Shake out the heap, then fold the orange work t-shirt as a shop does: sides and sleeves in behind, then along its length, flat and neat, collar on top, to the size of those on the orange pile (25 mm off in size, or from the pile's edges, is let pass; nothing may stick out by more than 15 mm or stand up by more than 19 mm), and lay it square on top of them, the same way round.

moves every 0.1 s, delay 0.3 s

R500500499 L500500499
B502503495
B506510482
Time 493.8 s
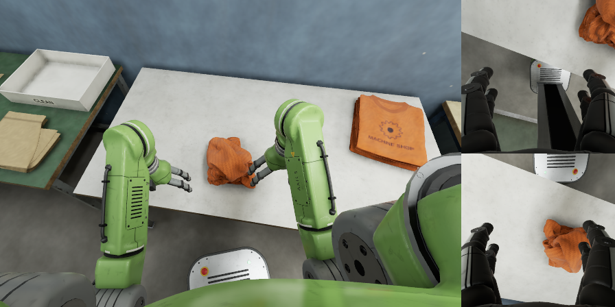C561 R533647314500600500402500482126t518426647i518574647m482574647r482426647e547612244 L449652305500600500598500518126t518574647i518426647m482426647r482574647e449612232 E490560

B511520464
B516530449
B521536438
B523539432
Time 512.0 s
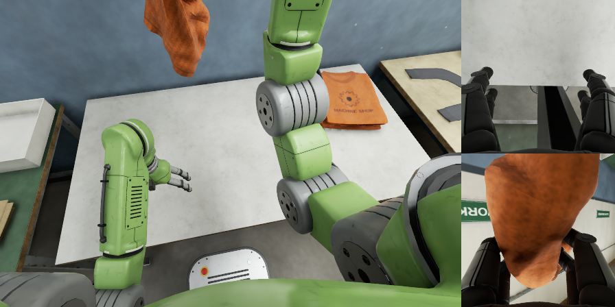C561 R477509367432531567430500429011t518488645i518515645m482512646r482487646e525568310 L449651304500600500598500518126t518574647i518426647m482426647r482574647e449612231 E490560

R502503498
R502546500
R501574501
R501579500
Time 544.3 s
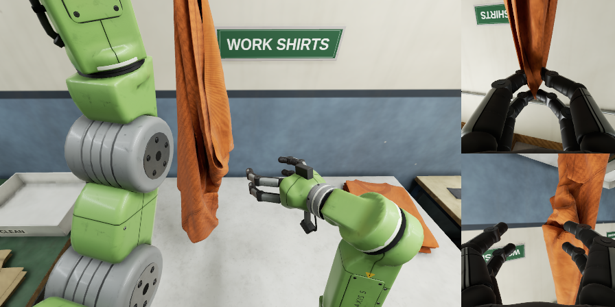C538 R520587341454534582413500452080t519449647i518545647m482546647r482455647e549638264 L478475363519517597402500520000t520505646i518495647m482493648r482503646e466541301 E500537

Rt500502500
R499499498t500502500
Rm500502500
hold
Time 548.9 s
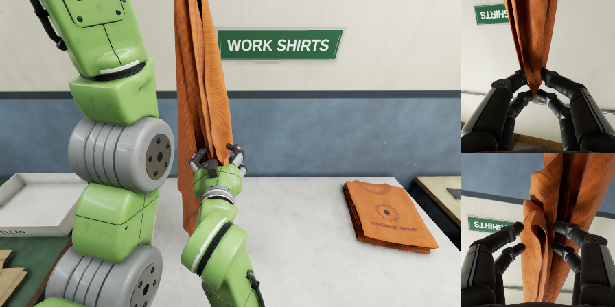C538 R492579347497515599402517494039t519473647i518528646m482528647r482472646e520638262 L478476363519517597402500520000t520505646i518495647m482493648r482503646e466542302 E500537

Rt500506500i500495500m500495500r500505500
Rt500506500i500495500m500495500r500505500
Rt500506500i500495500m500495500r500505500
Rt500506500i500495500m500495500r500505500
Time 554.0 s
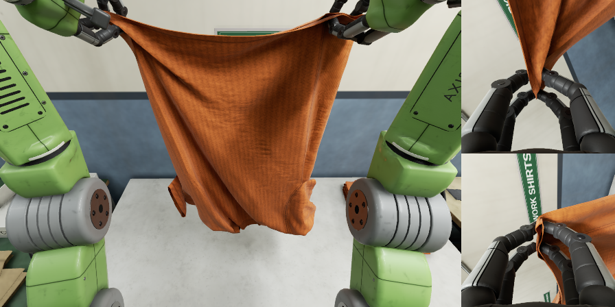C538 R549509357486534593491593465000t519498647i518512647m482507648r482493648e557565294 L447510356512535593451584475000t521504646i518495647m482493648r482503646e440565294 E500537

hold
hold
hold
hold
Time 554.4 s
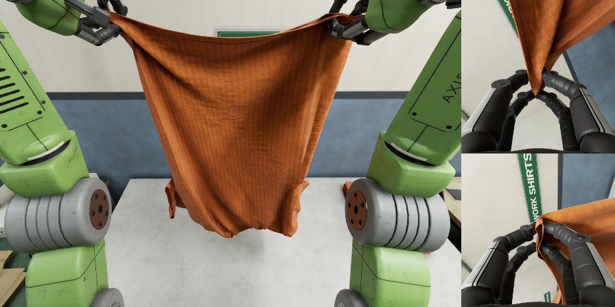C538 R549509357486533593491593465000t519498647i518512647m482507648r482493648e557565295 L447510356512535593451584475000t521504646i518495647m482493648r482503646e440564294 E500537

L500499498
hold
R500499498500499500500
R500499498
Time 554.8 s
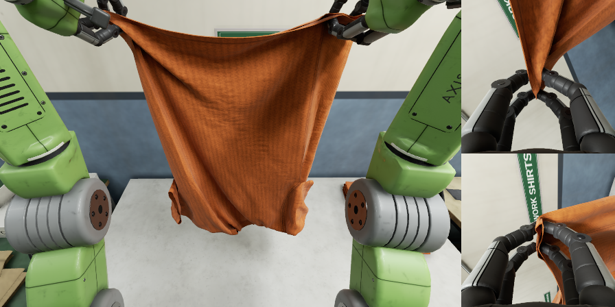C538 R549509357486533593491593465000t519498647i518512647m482507648r482493648e557565295 L447510356512535593451584475000t521504646i518495647m482493648r482503646e440565294 E500537

hold
hold
hold
hold
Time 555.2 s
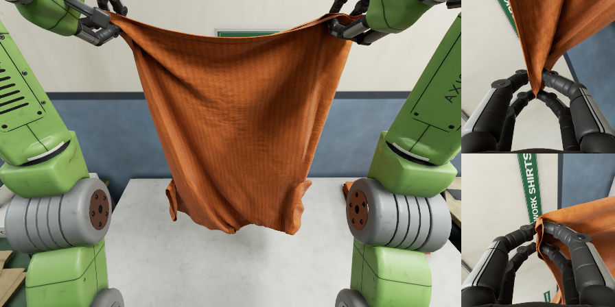C538 R549509357486534593491593465000t519498647i518512647m482507648r482493648e558565295 L447510356512535593451584475000t521504646i518495647m482493648r482503646e440564294 E500537

hold
hold
hold
hold
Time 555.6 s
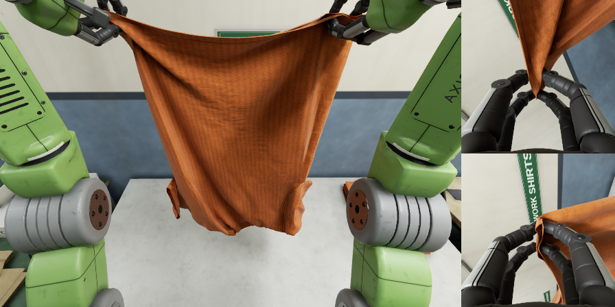C538 R549509357486534593491593465000t519498647i518512647m482507648r482493648e558565295 L447510356512535593451584475000t521504646i518495647m482493648r482503646e440564294 E500537

hold
hold
hold
hold
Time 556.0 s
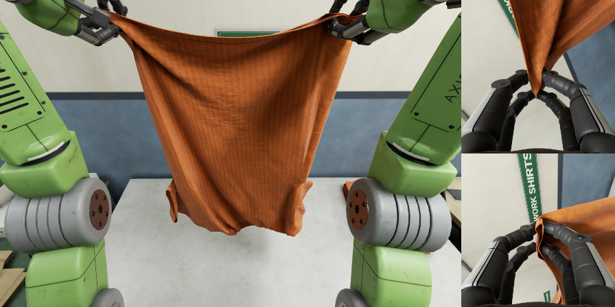C538 R549509357486534593491593465000t519498647i518512647m482507648r482493648e558565295 L447510356512535593451584475000t521504646i518495647m482493648r482503646e440564294 E500537

hold
hold
hold
hold
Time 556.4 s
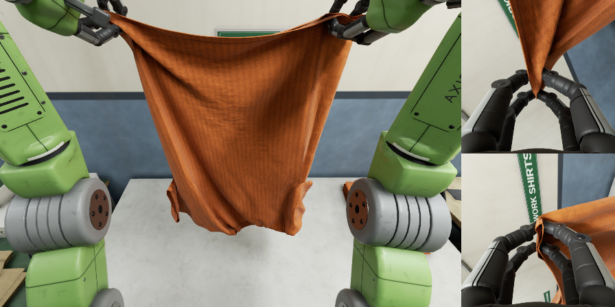C538 R549509357486534593491593465000t519498647i518512647m482507648r482493648e558565295 L447510356512535593451584475000t521504646i518495647m482493648r482503646e440564294 E500537

hold
hold
hold
hold
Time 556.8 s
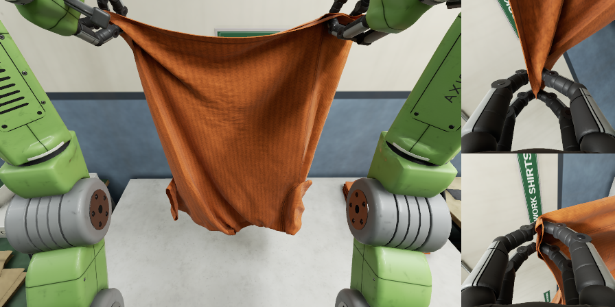C538 R549509357486534593491593465000t519498647i518512647m482507648r482493648e558565295 L447510356512535593451584475000t521504646i518495647m482493648r482503646e440564294 E500537

hold
hold
hold
hold
hold
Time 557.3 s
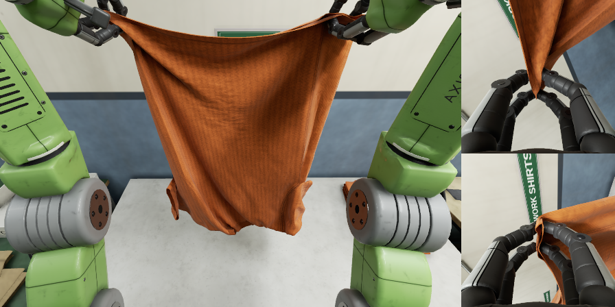C538 R549509357486534593491593465000t519498647i518512647m482507648r482493648e558565295 L447510356512535593451584475000t521504646i518495647m482493648r482503646e440564294 E500537

hold
hold
hold
hold
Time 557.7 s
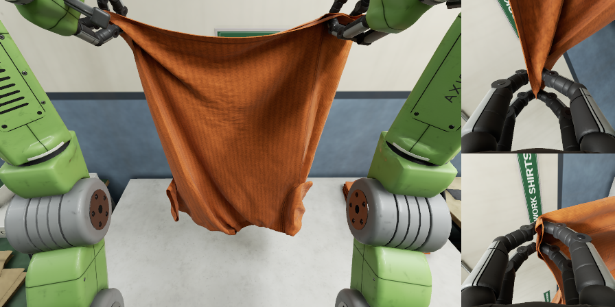C538 R549509357486534593491593465000t519498647i518512647m482507648r482493648e558565295 L447510356512535593451584475000t521504646i518495647m482493648r482503646e440564294 E500537

hold
R500505512501501499500 L500504512501499501500
R500510526501502498500 L500509526502499502500
R499512535502502497500 L500512534502498502500
R499512536502502497500 L500512535502498502500
R499512534502502497500 L500512533502498503500
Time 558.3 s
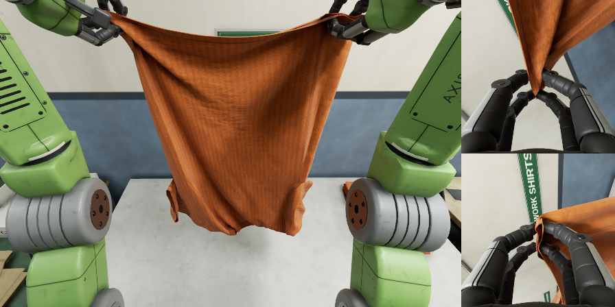C538 R549510359486533593491593465000t519498647i518512647m482507648r482493648e557566296 L447510358512534593451584475000t521504646i518495647m482493648r482503646e440565296 E500537

R499511530502502498500 L500511531502498503500
R499511529503502498500 L500510530503498502500
R499511530503502497500 L500510530503498502500
R499511532502502497500 L500511531503498502500
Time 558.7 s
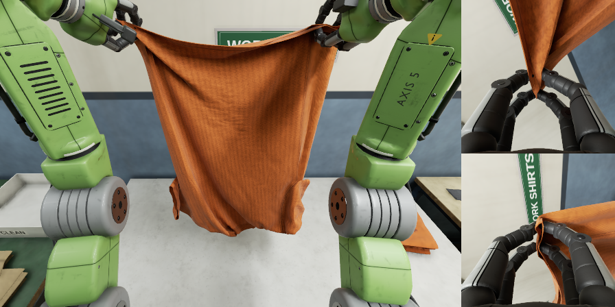C538 R549516373490532594494594467000t519498647i518512647m482507648r482493648e554571301 L447516372508533594448582476000t521505646i518495647m482493648r482503646e443571302 E500537

R500511533502502498500 L500511533502498502500
R500512533503502498500 L500512533502498503500
R499513532503502497500 L500511532503498503500
R499512529503502497500 L500512529503498503500
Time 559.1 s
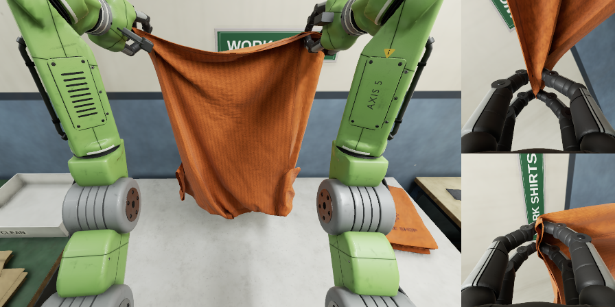C538 R549520388494530595497595470000t519498647i518512647m482507648r482493648e552575306 L447520387504530595446581477000t520505646i518495647m482493648r482503646e445576307 E500537

R500512525502502498500 L500513525502498502500
R500514519500501499500 L500514519500499501500
R500517514498500499500 L500516514499500500500
R500519507497500500500 L500518507498500500500
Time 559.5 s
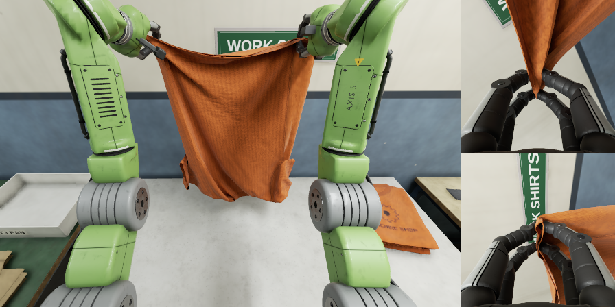C538 R549526401498527596500596473000t519498647i518512647m482507648r482492648e550579309 L447526401501528596443579478000t520505646i518495647m482493648r482503646e447579310 E500537

R500521500497500500500 L499521500497500500500
R500522491497500500500 L500522491496500500500
R500523484496500500500 L500524484496500500500
R500524477496500500500 L500524478496500500500
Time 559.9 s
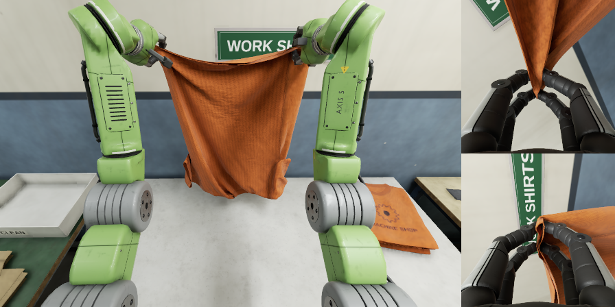C538 R549533409499530595501595470000t519498647i518512647m482507648r482493648e549581310 L447533408500529596443579476000t520505646i518495647m482493648r482503646e448582311 E500537

R501524474496500499500 L500524474496500500500
R501525473495500500500 L500525473495500500500
R501525473495500500500 L500526474495500500500
R501526474495500500500 L500526474495500500500
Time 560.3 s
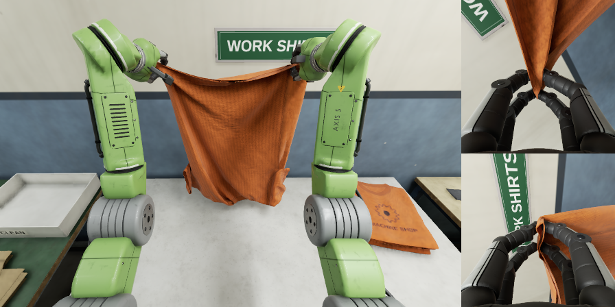C538 R549543403499534594500594466000t519498647i518512647m482507648r482493648e549589307 L447543403500534594443577472000t520504646i518495647m482493648r482503646e448590308 E500537

R500526474495500500500 L500526474495500500500
R500525474495500500500 L500525474495500500500
R500524473496500500500 L500524473495500500500
R501523473496500499500 L500524473495500500500
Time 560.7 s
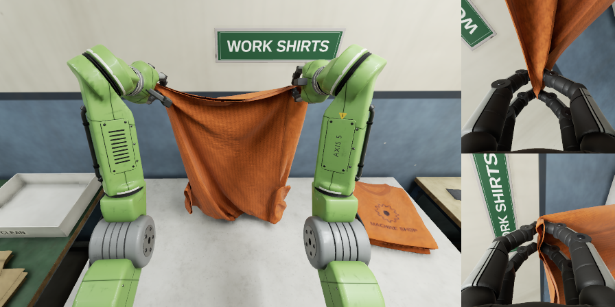C538 R549555393498540592501592460000t519498647i518512647m482507648r482493648e549598301 L447554392500540592443575467000t520504646i518495647m482493648r482503646e448599302 E500537

R501523473495500499500 L501524473496500500500
R501523473495500500500 L501524474496499500500
R501524473495500500500 L501524474495500500500
R501524473496500500500 L500523474495500500500
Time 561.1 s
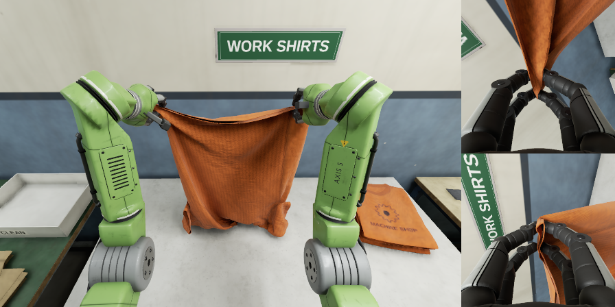C538 R549565382499545589501589455000t519498647i518512647m482507648r482493648e549607294 L447565382500545589443573463000t520504646i518495647m482493648r482503646e448607295 E500537

R501524474496500500500 L499523473495500500500
R500524474495500500500 L500524473495500500500
R500523473495500500500 L500524474496500500500t498469478
R500524473495500500500 L501525474496500500500
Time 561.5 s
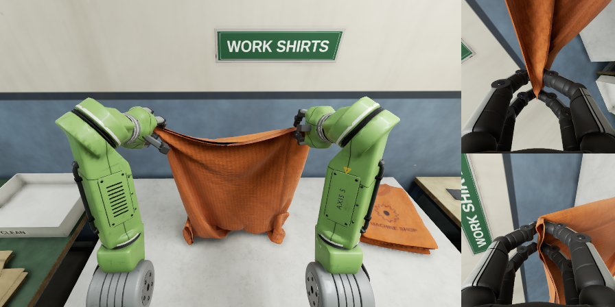C538 R549575372499550586501586450000t519498647i518512647m482507648r482493648e550614286 L447575371500550587443571459000t520504646i518495647m482493648r482503646e448615287 E500537

R501525474495501500500 L500525474495500500500
R501526475494501500500 L500525474493500500500
R501526475493500499500 L500525475492500500500
R500526476492500499500 L500526476491499500500
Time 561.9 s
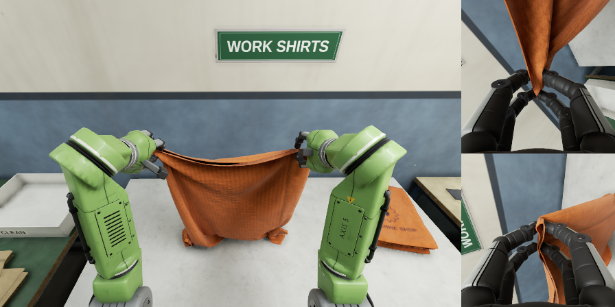C538 R549586361499555583501583445000t519498647i518512647m482507648r482493648e550621276 L447586360500555584443569455000t520504646i518495647m482493648r482503646e448622278 E500537

R500526476491500500500 L500527476491499500500
R500526476491500500500 L500527476492500500500
R501526476491500500500 L500527476492500500500
R501527476491500500500 L500527476491500500500
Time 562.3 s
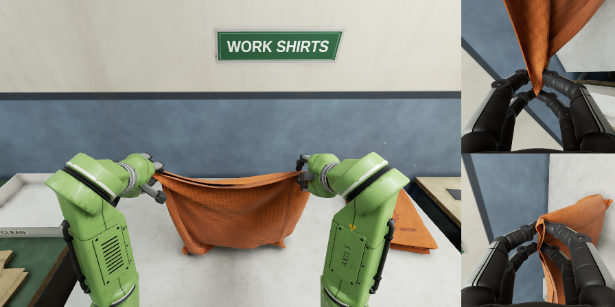C538 R550597351500563578501578437000t519498647i518512647m482507648r482493648e549626266 L447597350499563578443564448000t520504646i518495647m482493648r482503646e449627268 E500537

R501527476492500500500 L501527476491500500500
R500527476492500500500 L500527476492500500500
R500527476492500500500 L500527476491500500500
R500527476491500500500 L500527477491500500500
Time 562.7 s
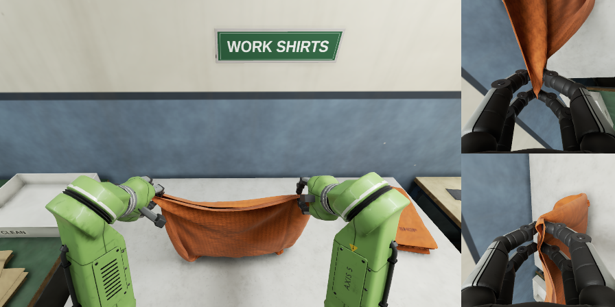C538 R550609341499572570501570428000t519498647i518512647m482507648r482493648e549629257 L447609340499571570443557441000t520504646i518495647m482493648r482502646e449630258 E500537

R501528476491500500500 L500527477491500499500
R501528477490500500500 L500528477490500500500
R500529478488500499500 L500529478489500500500
R500529478488500499500 L501530479488500500500
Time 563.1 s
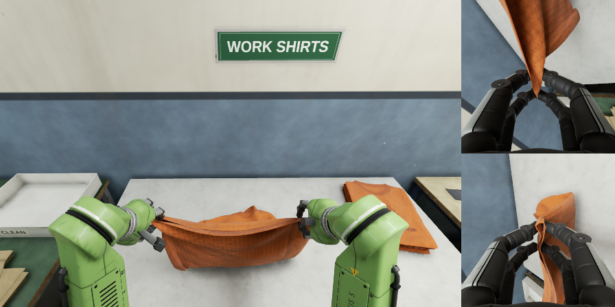C538 R550620331499579561501561421000t519498647i518511647m482507648r482493647e549632246 L447620331499579561443550435000t520504646i518495647m482493648r482502646e449633247 E500537

R500530478488500500500 L500530479487500500500
R501530479488500500500 L500530479487500500500
R501530479487500500500 L500531479487500500500
R500530479487500500500 L500531479487500500500
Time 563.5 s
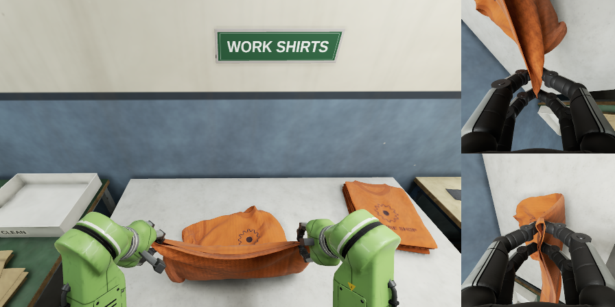C538 R550633322500588548501548412000t519498647i518511647m482507648r482493647e549632237 L447633322500587549443540428000t520504646i518495647m482493648r482502646e450634238 E500537

R500530479488500500500 L500531479488500500500
R500531481488500500500 L500531481488500500500
R500532482488500500500 L500532482488500500500
R500534485490500500500 L500534485490500500500e501498486
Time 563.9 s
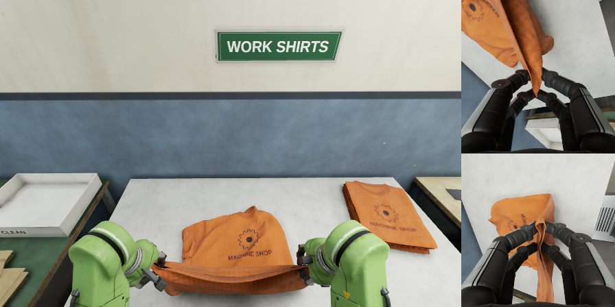C538 R550646313500595532501532405000t519498647i518511647m482507648r482493647e548631230 L447646312500595532443526422000t520504646i518495648m482493649r482502646e450633232 E500537

R500536487493500499500e500508489 L500536487492500500500e501503486
R501537489494500499500 L500537489494499500500e500508490
R501537490494500500500 L500537490494499500500
R500538491494500500500 L500537491494500500500
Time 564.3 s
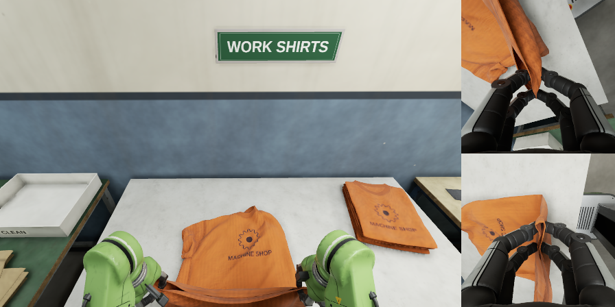C538 R550660305500599516501516401000t519498647i518511647m482507648r482493647e548632226 L447660305500599516443513419000t520504646i518495648m482493649r482502646e450633226 E500537

R500538492494500500500 L500538492494500500500
R500538492494500500500 L500539492495500500500
R501535492495500500500 L500536492495500500500
R500522494497500500500i500454466 L500522495
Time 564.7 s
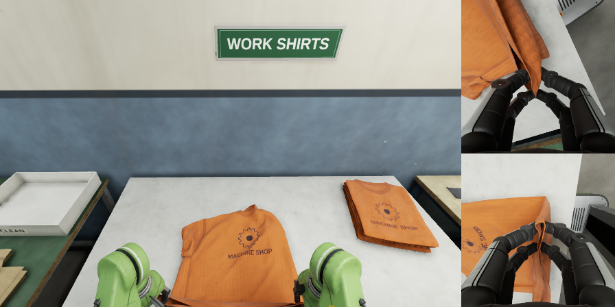C538 R551673301500600507501507400000t519498647i518511647m482507648r482493647e548635223 L447673300500600507443506418000t520504646i518495648m482493649r482502646e451635223 E500537

R500508497
L500500499
hold
hold
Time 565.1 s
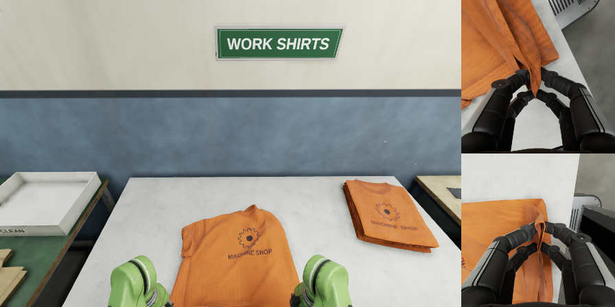C538 R551687297500600500501500400000t519498647i518511647m482507648r482493647e548639222 L447687297500600500443500418000t520504646i518495648m482493649r482502646e451639222 E500537

L500499500
hold
R500500501
hold
hold
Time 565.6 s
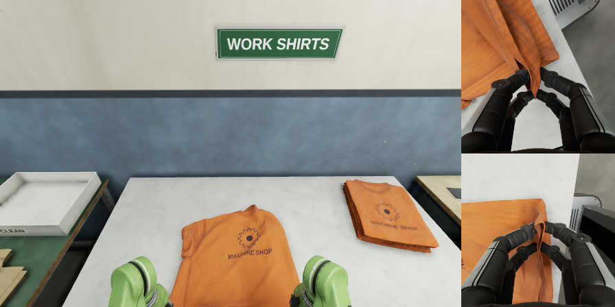C538 R551687297500600500501500400000t519498647i518511647m482507648r482493647e548639222 L447687297500600501443500418000t520504646i518495648m482493649r482502646e451639221 E500537

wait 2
E500508
E500531
E500559
E500577
E500572
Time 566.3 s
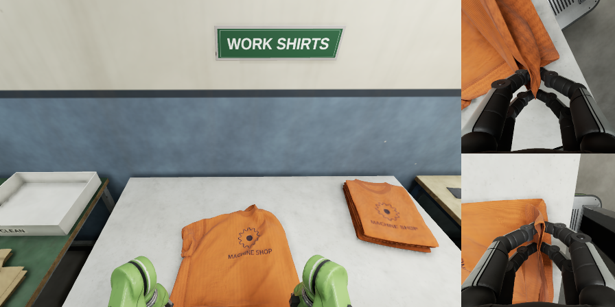C538 R551687298500600500501500400000t519498647i518511647m482507648r482493647e548639222 L447687297500600501443500418000t520504646i518495648m482493649r482502646e451639222 E500537

E500548
hold
hold
hold
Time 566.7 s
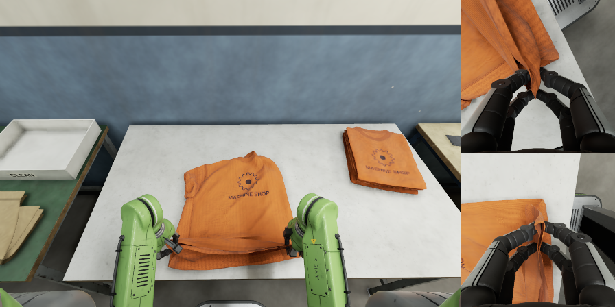C553 R551681301500600500501500400000t519498647i518511647m482507648r482493647e548633225 L447681300500600501443500418000t520504646i518495648m482493649r482502646e451633225 E500553

hold
hold
hold
hold
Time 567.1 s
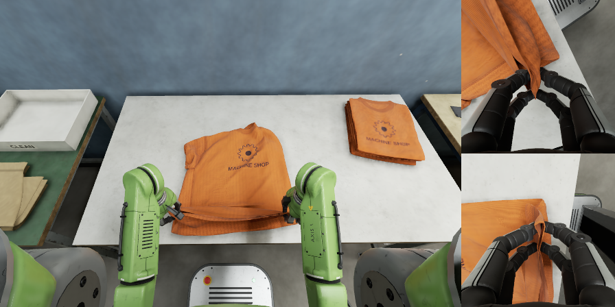C558 R551679302500600500501500400000t519498647i518511647m482507648r482493647e548631227 L447679302500600501443500418000t520504646i518495648m482493649r482502646e451631226 E500557

Rt499531478i500456468m500456465r500543466 Lt498471480i500544464m500545463r500460468
Rt499514489i500472483m500473481r500526482 Lt498487490i500526481m500528480r500478484
Rt500486498i500502497m500505496r500494496 Lt499513499i500494496m500495495r500510498
Rt500471500i500521500m500524499r500475499 Lt499525501i500474499m500476498r500530501
Rt500470501i500527502m500528500r500472501 Lt499529502i500470500m500472499r500533502
Rt500481501i500521502m500522501r500478502 Lt499519501r500525502
Rt500495500i500508500m500509500r500492500 Lt500507500i500491500m500491500r500509500
Rm500501500r500499500 Lt500500501m500499500r500501500
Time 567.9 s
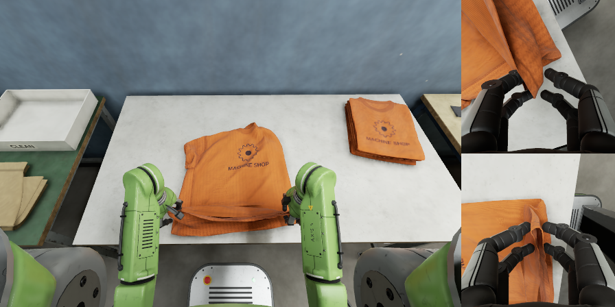C558 R551679302500600500501500400027t519477646i518520645m482520646r482480645e548631227 L447679302500600501443500418025t519522646i518481646m482480646r482519646e451631226 E500557

Li500501501m500501501
Lt500499500
hold
hold
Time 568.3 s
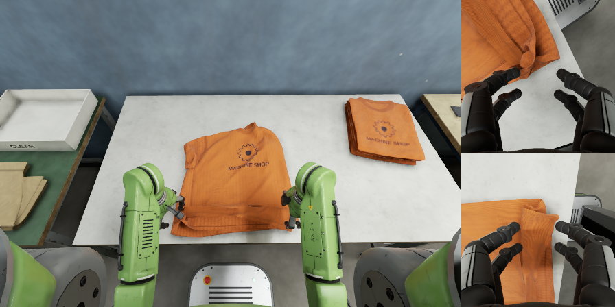C558 R551679302500600500501500400051t519466647i518533646m482534646r482466646e548631227 L447679302500600500443500418052t519534647i518466646m482466646r482534646e451631226 E500557

hold
hold
L501501501
hold
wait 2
